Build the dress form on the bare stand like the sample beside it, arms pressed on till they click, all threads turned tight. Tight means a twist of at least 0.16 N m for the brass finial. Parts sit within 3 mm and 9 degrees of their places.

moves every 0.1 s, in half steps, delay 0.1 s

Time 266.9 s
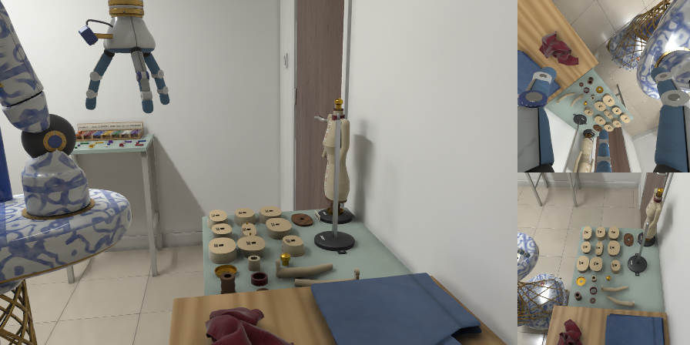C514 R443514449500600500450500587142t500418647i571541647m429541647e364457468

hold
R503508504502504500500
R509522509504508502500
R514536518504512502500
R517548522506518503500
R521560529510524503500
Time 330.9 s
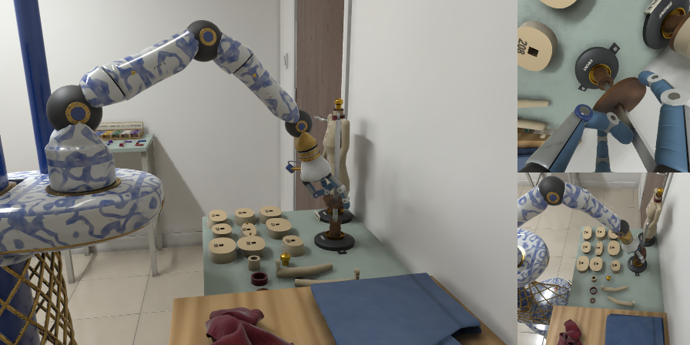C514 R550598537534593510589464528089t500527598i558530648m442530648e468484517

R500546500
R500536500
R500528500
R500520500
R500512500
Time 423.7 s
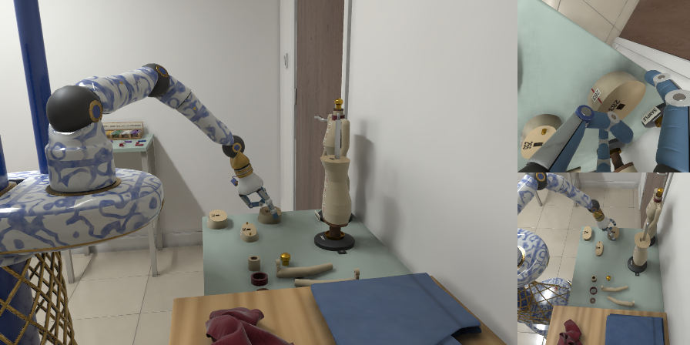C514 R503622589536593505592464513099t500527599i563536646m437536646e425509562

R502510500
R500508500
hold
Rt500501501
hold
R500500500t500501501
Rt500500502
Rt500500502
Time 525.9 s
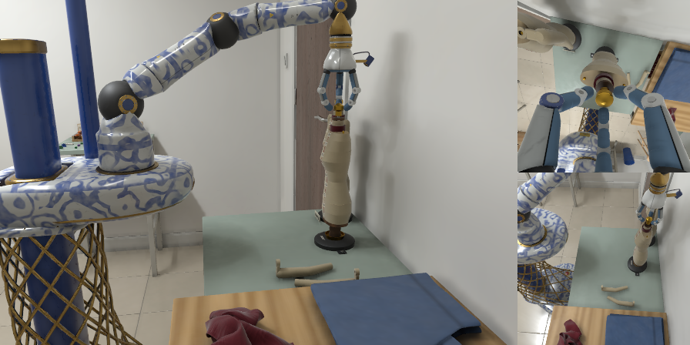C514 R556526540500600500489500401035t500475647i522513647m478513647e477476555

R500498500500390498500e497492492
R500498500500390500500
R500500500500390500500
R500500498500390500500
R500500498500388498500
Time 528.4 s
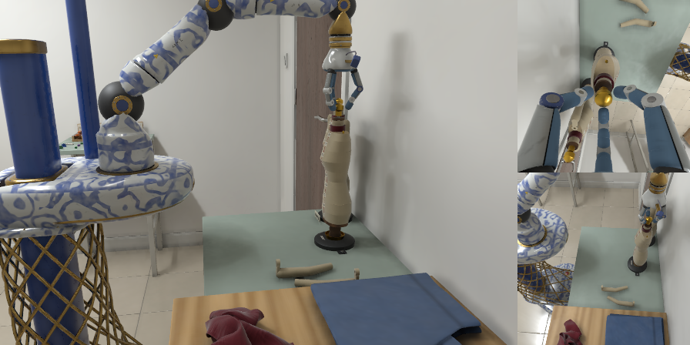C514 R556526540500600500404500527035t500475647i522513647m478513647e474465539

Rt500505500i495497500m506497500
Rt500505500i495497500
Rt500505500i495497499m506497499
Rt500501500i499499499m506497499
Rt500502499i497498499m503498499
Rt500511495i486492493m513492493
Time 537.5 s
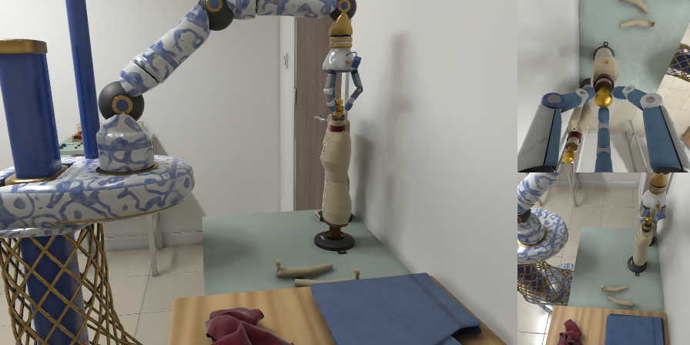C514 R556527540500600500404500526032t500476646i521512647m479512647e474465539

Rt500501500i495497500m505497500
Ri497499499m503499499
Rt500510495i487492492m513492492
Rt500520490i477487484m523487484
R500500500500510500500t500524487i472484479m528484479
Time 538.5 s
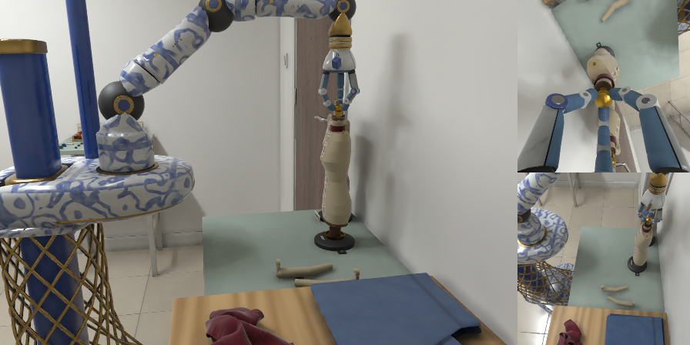C514 R556527540500600500439500579020t500481646i516508646m484509646e474465542

R498500500500610500500e499508520
R498500500500612500500
R498498502500612502500
R498500500502610502500
R498500500500610502500e502512518
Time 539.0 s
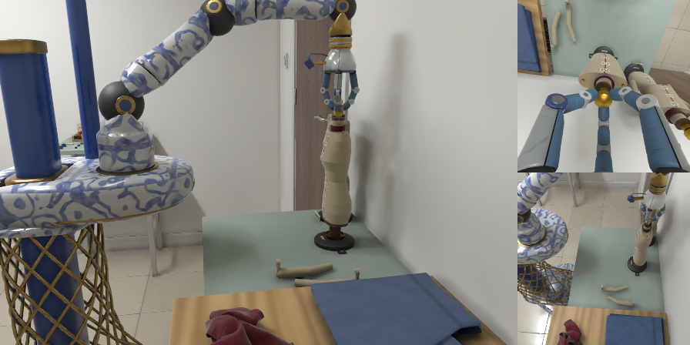C514 R556527540500600500535500593020t500482646i516509646m484509646e474468546

R496498501500610500500
R498500502500610500500
R498500502502612502500
R498500502502612502500
R498500502500610500500e502514518
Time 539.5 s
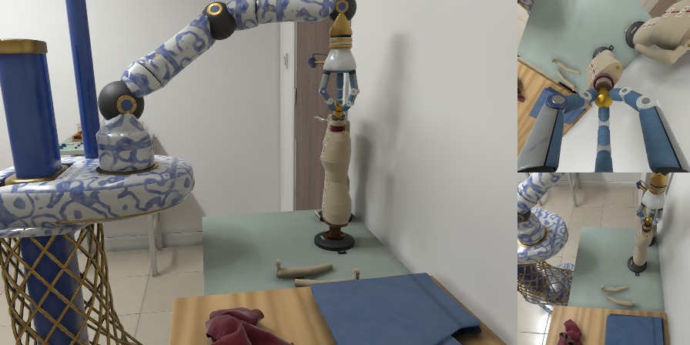C514 R556527540500600500598500519020t500482646i516509646m484509646e475470550

R498500502500610500500
R498500502502610502500
R498500502502612502500
R500500502500612502500m527482481e502514512
R500500502500610500500
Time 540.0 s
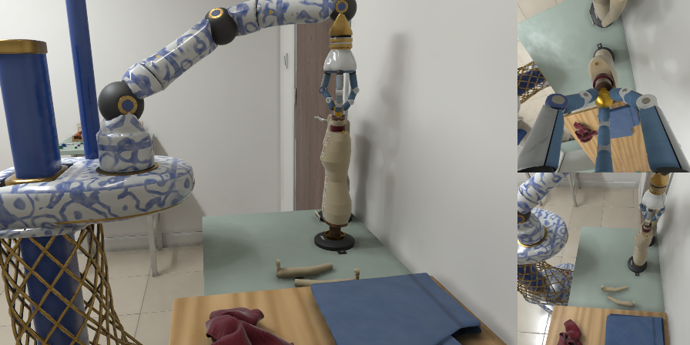C514 R556527540500600500575500434020t500482645i516509646m485510646e476473553

R500500502500610500500
R500500502502612500500e504516513
R500500502502610500500
R500500502500610500500
R500500502500610502500
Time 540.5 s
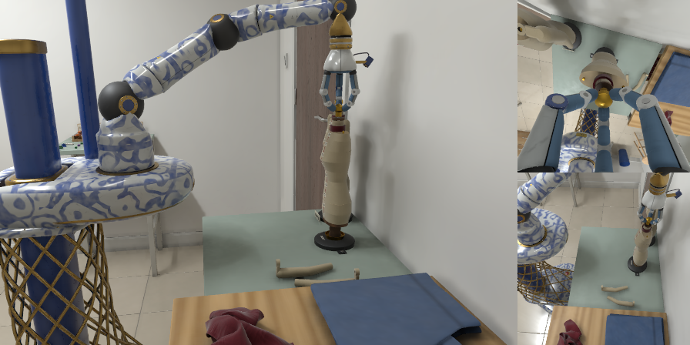C514 R556527540500600500474500404020t500482645i516509646m484509646e477477556

R500500502500612502500
R500500500500612500500e505514509
R500500500500612500500
R500500500502610500500
R500500500502600500500e505512509
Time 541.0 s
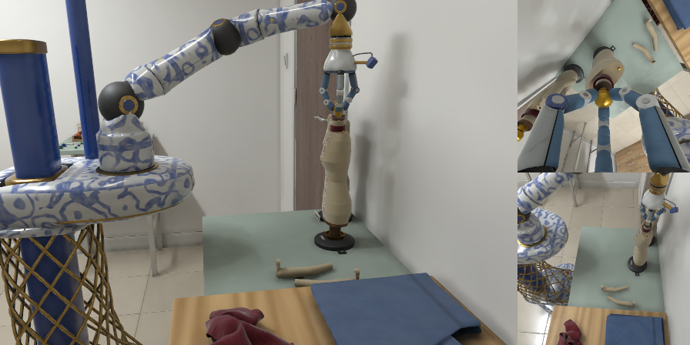C514 R556527540500600500404500472020t500482645i516509646m485509646e478480558

R500500500500562500500
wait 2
R500500500500500500500t500520490i473486482m525483482
Rt500510496i486493493m513491493
Rt500499500i500500501m501500500
Ri501500500m499501500
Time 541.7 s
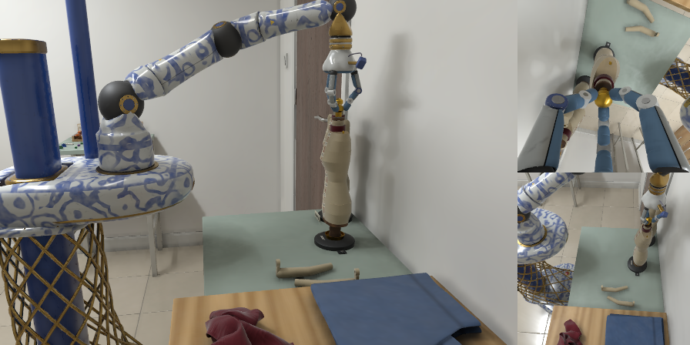C514 R556527540500600500400500510021t500481646i516509646m484509646e478481559

Rt500499500i501501500m499501500
Rt500499499i501501499m499501499
Rt500497499i502501499m498501499
Rt500496500i503502500m497502500
Rt500498500m498501500
Ri502502500m497501500
Rt500499500i502501500m498501500
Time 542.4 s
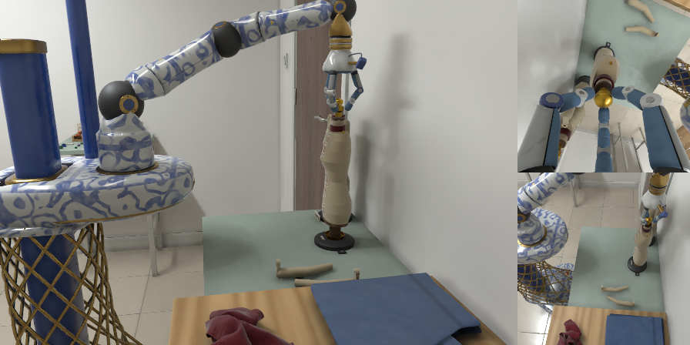C514 R556527540500600500400500509030t500476646i520511646m481512646e478481559

R500498500500472500500t500499501
R500498500500428500500
R500500500500398500500
R500500500500390500500e497494494
R500498500500390498500
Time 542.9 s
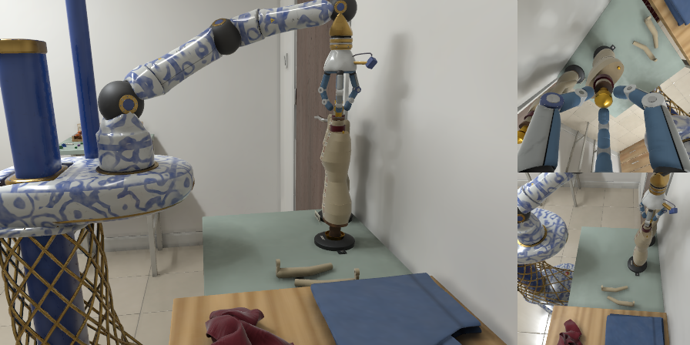C514 R556527540500600500406500466034t500475646i522512646m478513646e478480558

R500500500500390498500
R498500500500388498500
R500500500500390500500
R500498500500390500500e497494494
R500498500500390498500
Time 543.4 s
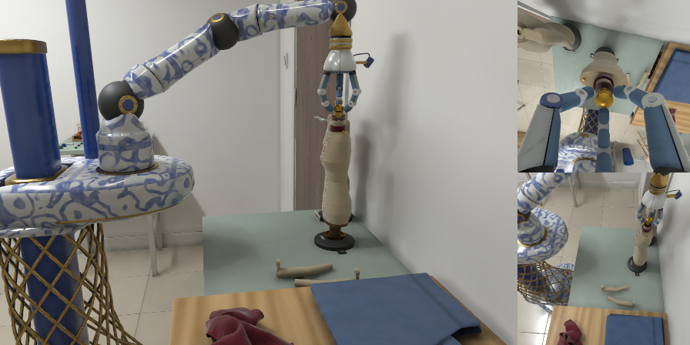C514 R556527540500600500489500401034t500475646i522512646m478513646e477476556

R500498502500390498500
R500498500500390498500
R500500498500388500500
R500500500500390500500e497492490
R500500500500390500500
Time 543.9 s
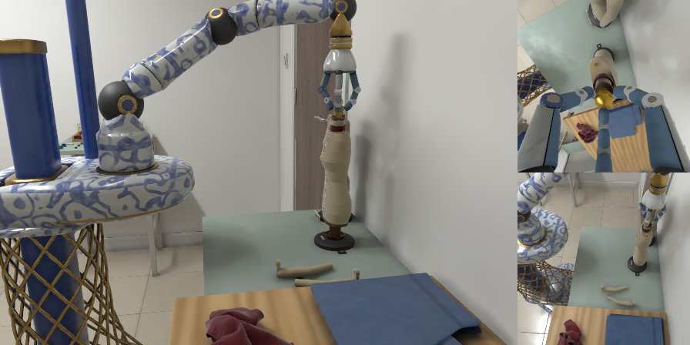C514 R556527540500600500579500438034t500475646i522512646m478513646e476473553

R500500500500390498500
R500498500500388498500
R498498500500390500500e497492492
R500500500498390500500
R500502500500390500500
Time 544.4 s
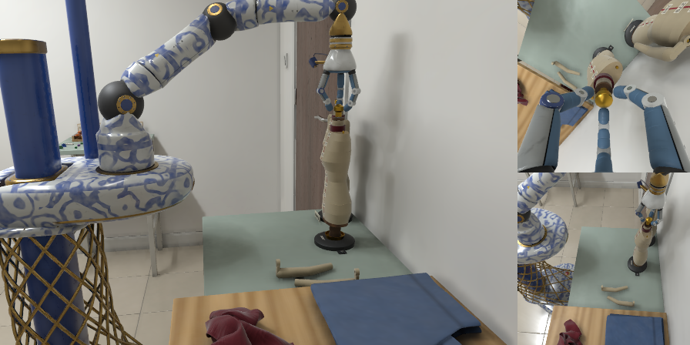C514 R556527540500600501597500525034t500475646i522512646m478513646e475470550

R500498500500388498500
R500498500500390498500
R498500500500390500500e499496490
R500500498500390500500
R500498500500388498500
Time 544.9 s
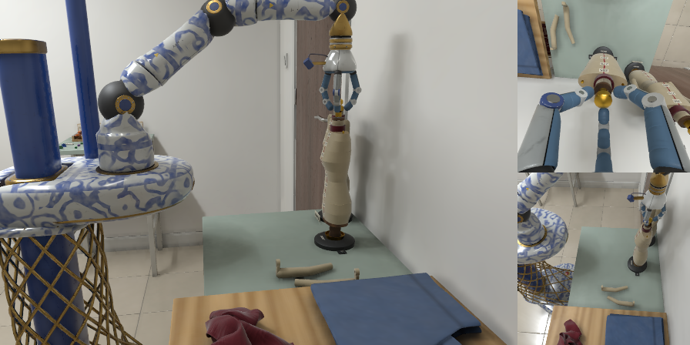C514 R556527540500600501520500598034t500475646i522512646m478513646e475468546

R500498500500388498500
R500500500498390498500
R500500500498390500500
R498498500500390500500e499496490
R500498500500390500500
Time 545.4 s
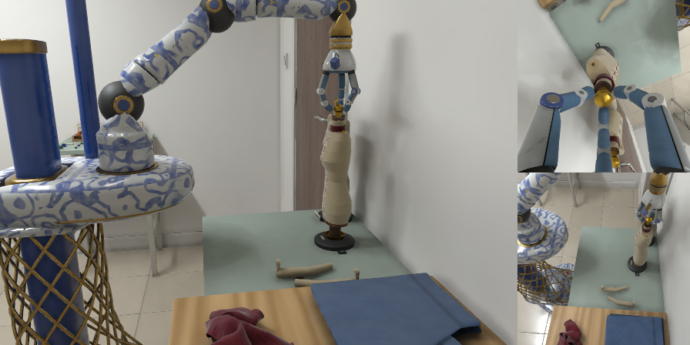C514 R556527540500600500427500569034t500475646i522512646m478513646e474466542

R500500500500418498500
R500500500500460498500
hold
hold
Rt500503500i497499500m502499500
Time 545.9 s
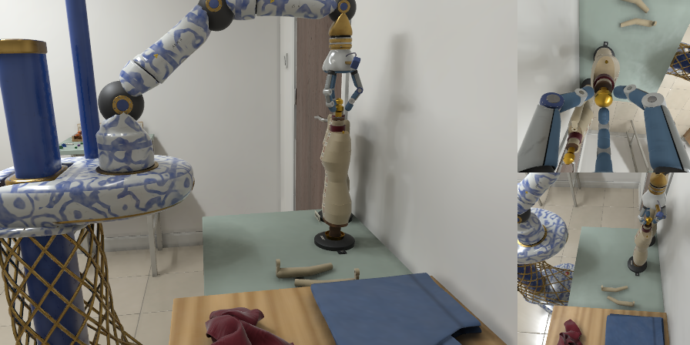C514 R556527540500600500404500527034t500475646i522512646m478513646e474465540

Rt500505500i496498500m503498500
Rt500505500i496498500
Rt500505500i496498500m503498500
Rt500499500i496498500m503498500
Rt500499500i499500500m503498501
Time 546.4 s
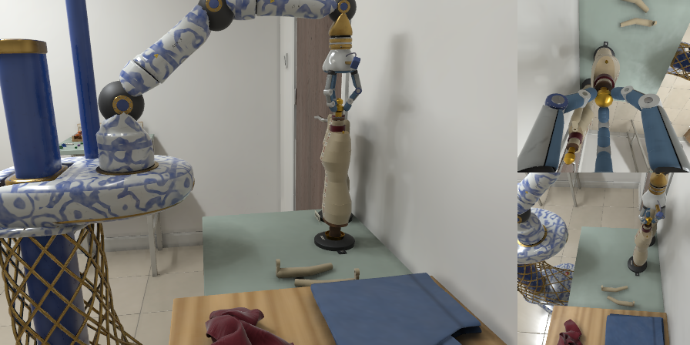C514 R556527540500600500404500528026t500480647i518510647m482511646e474465540

Rm503498501
Rt500502499i498499499m501500499
Rt500511495i486492493m512493493
Rt500518492i477487487m520488487
R500500500500510500500t500517492
R500498500500550500500m519489489
R500498500500590502500t500515493
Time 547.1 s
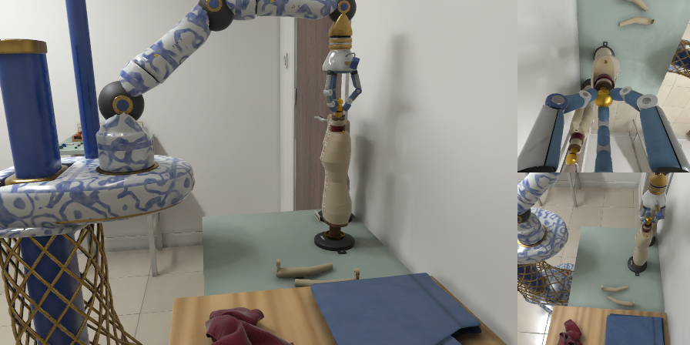C514 R556527540500600500406500534021t500481646i516509646m485509646e474465540

R500500500500608502500t500516492i478487487m520489488
R500500500500610500500t500519490i475486484m523488485e499508520
R498498500500610500500t500521489i473485482m525486483
R498498500500612500500t500522488i472484480m526485481
R498500500502612500500m526486482
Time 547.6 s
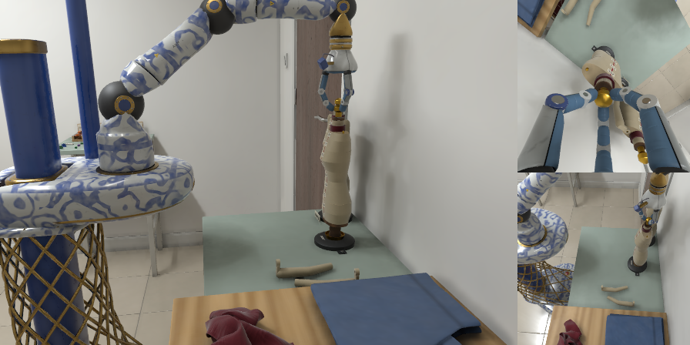C514 R556527540500600500476500597021t500481646i516509646m485508646e474467544

R498500500502612500500e502510516
R498498500500610502500
R498498500500610502500
R498500500502610500500
R498500502502612500500e502510518
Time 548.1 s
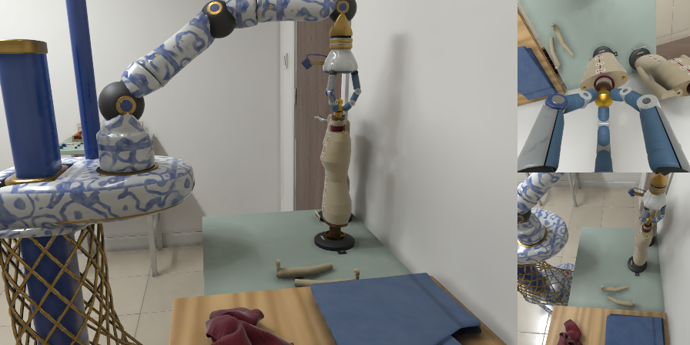C514 R556527540500600500570500571020t500482646i516510646m485509646e475469548

R498500502500612502500
R498500502500610502500
R498500502500610502500
R498500502502612500500
R500500502500612500500e502512516
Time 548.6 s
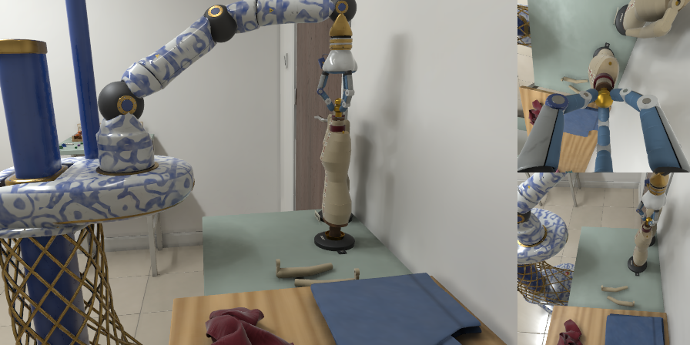C514 R556527540500600500597500477020t500482645i516510646m485509646e475472552

R500500502500610500500
R500500502500610502500
R500500502502610500500e507514511
R500500502502612500500
R500500502500610500500
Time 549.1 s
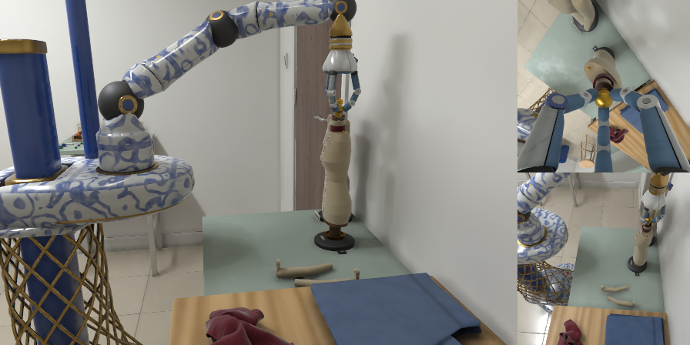C514 R556527540500600500542500409020t500482645i516510646m485509646e476475555

R500500500500612502500
R500500500500612502500e505516509
R500500500500610500500
R500500500500610500500
R500500500500612500500e505514509
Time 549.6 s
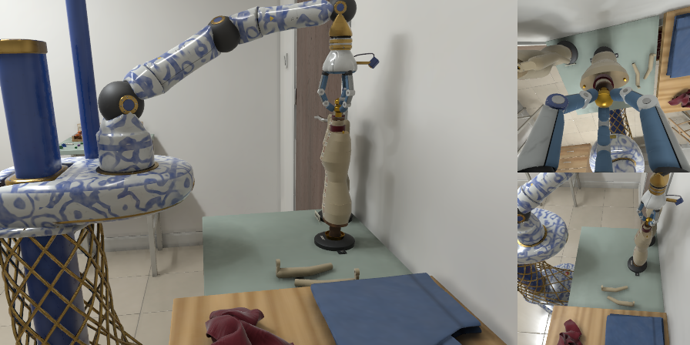C514 R556527540500600500437500423020t500482645i516510646m485509646e477478557

R500500500500612500500
R500500500500612500500
R500500500502600500500
R500500500502560500500e505512505
R500500500500522502500
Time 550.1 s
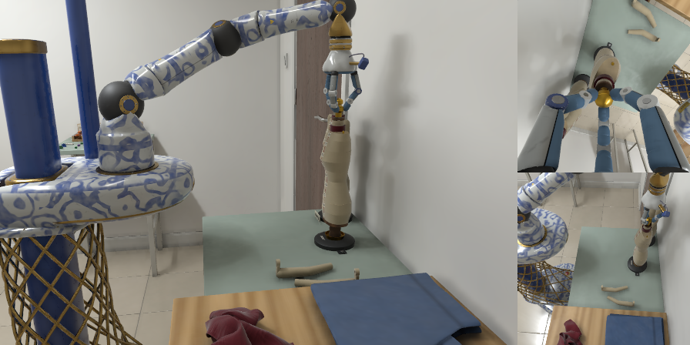C514 R556527540500600500400500501020t500482646i516510646m485509646e478481559

Rt500518491i475485483m523489486
Rt500516492i477487485m520490488
Rt500510496i485491492m514494494
Rt500503499i495497498m504498498
Rt500500499i500501500m499500500
Rt500499500i501501500m499500500
Rt500499500i501501500m499501500
Rt500498500i501501500m499501500
